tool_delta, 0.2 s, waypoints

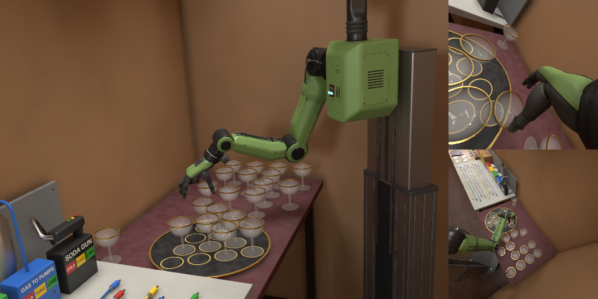R -144 628 1642, -2 98 17, -99 0 -11, 93, tips 15 -7 124, 24 101 126, 6 101 125, -10 40 66. Base. Camera 774, -2 28 96, 100 8 0

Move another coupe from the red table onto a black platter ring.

R499499499500500500499t500500500i500500500m500500500r500501500 B486500474
